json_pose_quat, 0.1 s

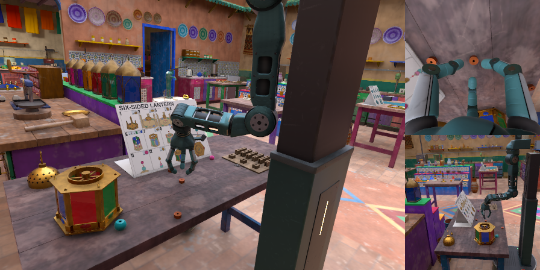R 340 63 60, 0 0 -100, -74 67 0, 40, tips 0 -28 152, 25 14 152, -25 14 152. Base. Camera -350 598 466, 70 -65 -29, -66 -75 6
{"arm": {"position": [0.340, 0.063, 0.060], "rotation": [0.001, 0.407, -0.914, -0.002], "gripper": 0.040, "thumb": [0.000, -0.028, 0.152], "index": [0.025, 0.014, 0.152], "middle": [-0.025, 0.014, 0.152]}, "base": [0.000, 0.000, 0.000]}

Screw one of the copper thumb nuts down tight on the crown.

{"arm": {"position": [0.340, 0.063, 0.056], "gripper": 0.041}}
